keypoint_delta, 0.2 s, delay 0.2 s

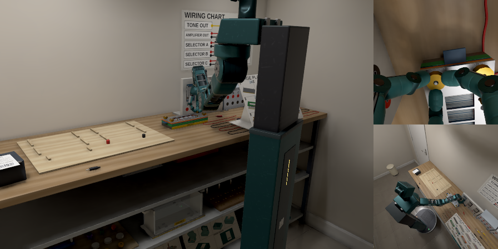R 70 444 1744, 0 100 0, -4 0 -100, 17, tips 0 -17 150, 15 8 149, -14 8 149. Base. Camera 503, 1 29 96, 100 -2 0

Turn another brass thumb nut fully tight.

R500499501499499496500499505t500524486i469482475m531482475 B500500500
